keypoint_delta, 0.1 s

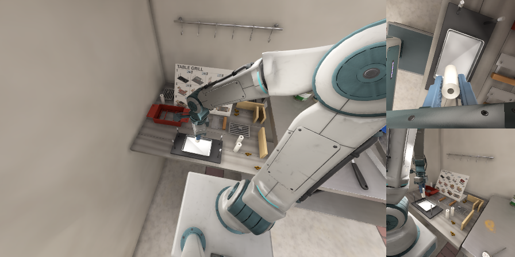R 21 534 334, 0 100 0, -19 0 98, 25. Base. Camera 716, 0 82 57, 100 0 0

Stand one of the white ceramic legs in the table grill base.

R440496502499500510498500489 B500500500
